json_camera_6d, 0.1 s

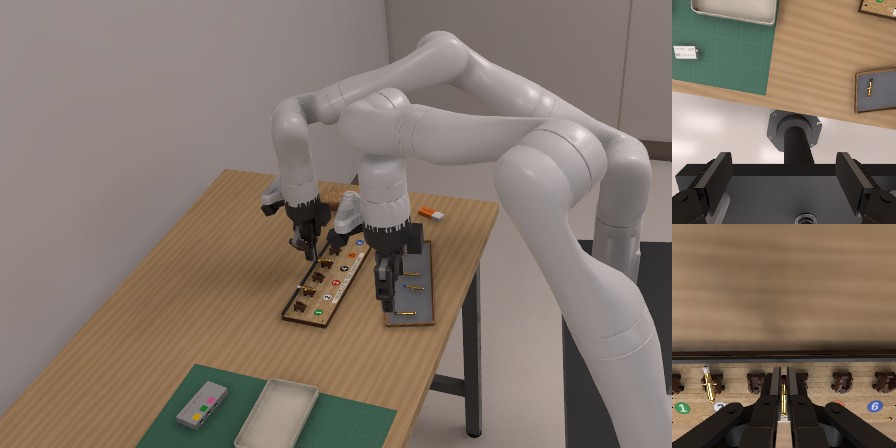R -54 56 1699, 12 80 58, 38 -58 72, 5. L 93 102 1284, 12 80 58, 20 -59 78, 85. Camera 1093, -12 -80 -58
{"right": {"position": [-0.054, 0.056, 1.699], "rotation": [-0.916, -0.136, 0.378, 0.383, -0.578, 0.720], "gripper": 0.005}, "left": {"position": [0.093, 0.102, 1.284], "rotation": [-0.972, -0.026, 0.233, 0.202, -0.593, 0.780], "gripper": 0.085}}

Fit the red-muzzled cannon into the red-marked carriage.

{"right": {"position": [-0.062, 0.070, 1.683], "rotation": [-0.916, -0.135, 0.379, 0.383, -0.581, 0.719], "gripper": 0.000}, "left": {"position": [0.093, 0.102, 1.285], "rotation": [-0.972, -0.026, 0.233, 0.202, -0.593, 0.779], "gripper": 0.085}}
